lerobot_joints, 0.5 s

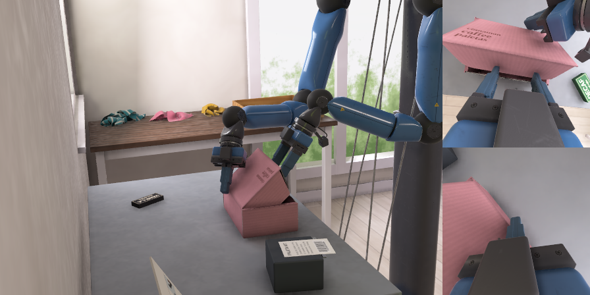R joints -12 16 82 20 -69 -37, 612 -29 91, 40 41 -82, 72 -69 0, 0. L joints -31 -7 119 -10 -78 17, 462 30 144, 55 -14 -82, -23 -97 0, 70. Torso joints 805. Base. Camera 1246 1288 622, -42 -87 -27, -90 44 -5
{"right_j1.pos": -12.0, "right_j2.pos": 15.7, "right_j3.pos": 81.8, "right_j4.pos": 20.3, "right_j5.pos": -68.6, "right_j6.pos": -37.0, "right_grip.pos": 0, "left_j1.pos": -31.1, "left_j2.pos": -7.0, "left_j3.pos": 118.8, "left_j4.pos": -10.0, "left_j5.pos": -78.4, "left_j6.pos": 16.6, "left_grip.pos": 75, "t1.pos": 804.6, "forward.pos": 0.0, "left.pos": 0.0, "turn_left.pos": 0.0}

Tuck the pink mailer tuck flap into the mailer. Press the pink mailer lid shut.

{"right_j1.pos": -11.5, "right_j2.pos": 15.1, "right_j3.pos": 83.7, "right_j4.pos": 20.3, "right_j5.pos": -70.0, "right_j6.pos": -37.2, "right_grip.pos": 0, "left_j1.pos": -31.1, "left_j2.pos": -6.8, "left_j3.pos": 118.6, "left_j4.pos": -10.3, "left_j5.pos": -78.3, "left_j6.pos": 16.9, "left_grip.pos": 75, "t1.pos": 804.3, "forward.pos": 0.1, "left.pos": 0.1, "turn_left.pos": 0.0}
